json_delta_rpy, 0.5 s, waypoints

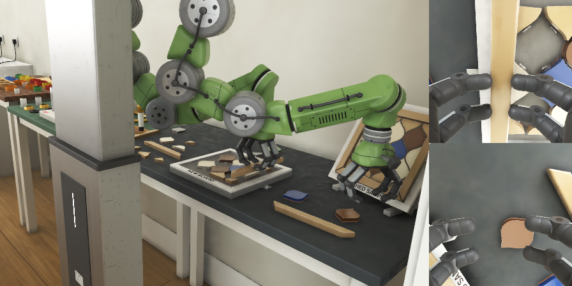R 327 -511 60, 0 0 -100, -85 52 0, 47, tips 18 -31 131, 18 32 131, -18 32 131, -18 -31 131. L 300 -181 52, 0 0 -100, -1 100 0, 17, tips 19 17 129, 18 -16 130, -18 -16 130, -18 16 130. Base. Camera -559 -920 463, 65 70 -29, 74 -68 3

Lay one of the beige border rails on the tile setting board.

{"right": {"position": {"x": 0.4, "y": -0.7, "z": -1.0}, "rotation": {"roll": -0.1, "pitch": 0.1, "yaw": 0.2}, "grip": 0.38, "thumb": {"thumb_x": 0.0, "thumb_y": 0.0, "thumb_z": 0.1}, "index": {"index_x": 0.0, "index_y": -1.4, "index_z": 0.1}, "middle": {"middle_x": 0.0, "middle_y": -0.2, "middle_z": 0.0}, "ring": {"ring_x": 0.0, "ring_y": 0.5, "ring_z": 0.0}}, "left": {"position": {"x": 2.9, "y": -2.7, "z": -16.0}, "rotation": {"roll": 0.1, "pitch": 0.1, "yaw": 0.9}, "grip": 0.02, "thumb": {"thumb_x": -0.2, "thumb_y": -8.6, "thumb_z": -4.4}, "index": {"index_x": 0.0, "index_y": 14.9, "index_z": -8.1}, "middle": {"middle_x": 0.0, "middle_y": 14.0, "middle_z": -7.1}, "ring": {"ring_x": 0.0, "ring_y": -15.0, "ring_z": -7.3}}, "base": {"forward": 0.3, "left": -0.2, "turn_left": 0.0}}
